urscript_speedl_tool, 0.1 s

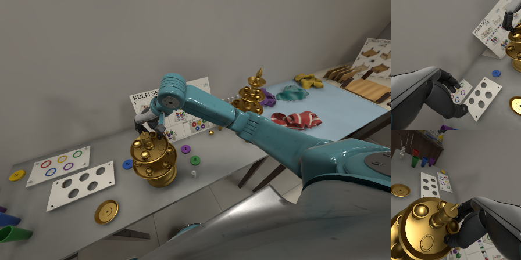R -161 377 306, 0 100 0, -94 0 34, 42, tips 15 18 125, 24 75 126, 6 75 124. L -476 280 98, 0 100 0, 24 0 -97, 42, tips 15 -18 124, 24 -75 126, 6 -75 125. Base. Head -26 49. Camera 617, 0 75 66, 100 0 0

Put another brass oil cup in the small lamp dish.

speedl(in_tool([0.000, -0.001, -0.060, 0.00, 0.00, 0.00]), a=5) # right
rq_move(136) # right
set_thumb([0.000, 0.000, 0.000]) # right
set_index([0.000, 0.000, 0.000]) # right
set_middle([-0.004, 0.014, 0.013]) # right
speedl(in_tool([0.000, 0.000, 0.000, 0.00, 0.00, 0.00]), a=5) # left
rq_move(144) # left
set_thumb([0.000, 0.000, 0.000]) # left
set_index([0.000, 0.000, 0.000]) # left
set_middle([0.000, 0.000, 0.000]) # left
set_base([0.000, 0.000, 0.00])
set_head([0.00, 0.00])
